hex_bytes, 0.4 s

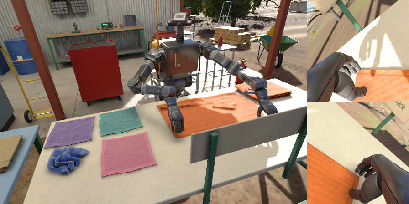R 105 668 884, 1 100 -1, 28 -1 -96, 42, tips 15 18 124, 21 75 125, 4 75 125, -13 76 121, -28 78 109. L 608 668 900, 0 100 -2, -28 2 96, 42, tips 15 -18 125, 21 -75 125, 4 -75 125, -13 -76 121, -28 -77 109. Base. Camera 1516, -3 48 88, 100 6 0

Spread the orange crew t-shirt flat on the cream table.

7F880E9438008008009038008008008008008008008008008008008008008008007F67D094480080080090D800800800800800800800800800800800800800800800800800800
